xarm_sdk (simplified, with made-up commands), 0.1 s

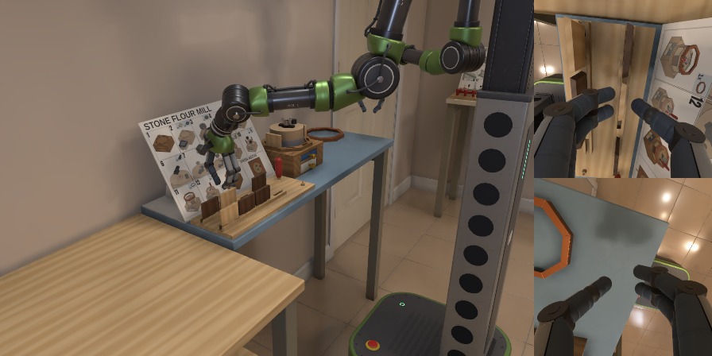R 435 -356 962, 0 0 -100, -93 -38 0, 26, tips 0 -22 146, 12 20 147, -12 21 147. L 482 475 925, -1 0 -100, 100 0 -1, 19, tips 0 18 145, 12 -17 147, -12 -18 147. Base. Camera -306 1272 1387, 57 -73 -38, -79 -61 -3
right.set_servo_cartesian([435.5, -356.3, 962.2, 180.0, -0.2, -67.8])
right.set_gripper_position(172)
right.move_thumb(0.0, -21.9, 145.7)
right.move_index(11.5, 20.4, 146.5)
right.move_middle(-11.5, 21.0, 146.7)
left.set_servo_cartesian([482.5, 474.9, 924.8, -179.6, -0.1, 89.9])
left.set_gripper_position(126)
left.move_thumb(0.0, 18.4, 145.3)
left.move_index(11.5, -17.4, 147.0)
left.move_middle(-11.5, -17.6, 146.8)
base.move(0.0, 0.0, 0.0)

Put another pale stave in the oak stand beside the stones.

right.set_servo_cartesian([435.5, -356.3, 962.1, 180.0, -0.2, -67.8])
right.set_gripper_position(174)
right.move_thumb(0.0, -22.5, 145.2)
right.move_index(11.5, 20.7, 146.6)
right.move_middle(-11.5, 21.5, 146.8)
left.set_servo_cartesian([482.5, 474.8, 919.9, -179.6, -0.1, 89.9])
left.move_index(11.5, -17.8, 147.0)
left.move_middle(-11.5, -17.9, 146.7)
base.move(-0.1, 0.1, 0.0)
